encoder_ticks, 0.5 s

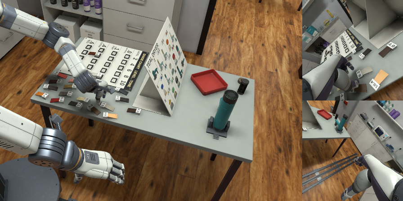R joints -4 141 -35 125 -28 1 158, 418 -450 1087, 0 0 -100, 100 0 0, 96, tips 15 -12 123, 21 106 124, 4 106 125, -13 107 122, -28 104 102. L joints 52 13 -81 92 25 -114 127, 500 58 859, 0 0 -100, -54 -84 0, 20, tips 15 -22 124, 15 -71 126, 6 -43 74, -10 -40 66, -21 -39 59. Torso joints 770. Base. Camera 388 -856 1827, 25 64 -72, 96 -27 9
1998,3653,1652,3466,1727,2062,3844,96,15,-12,123,21,106,124,4,106,125,-13,107,122,-28,104,102,2641,2199,1122,3092,2328,749,3490,20,15,-22,124,15,-71,126,6,-43,74,-10,-40,66,-21,-39,59,770,0,0,2048

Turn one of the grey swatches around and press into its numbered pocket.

1998,3652,1652,3466,1727,2062,3844,96,15,-12,123,21,106,124,4,106,125,-13,107,122,-28,104,102,2626,2198,1114,3053,2311,792,3484,20,15,-22,124,15,-72,126,6,-43,74,-10,-40,65,-21,-39,59,770,0,0,2048
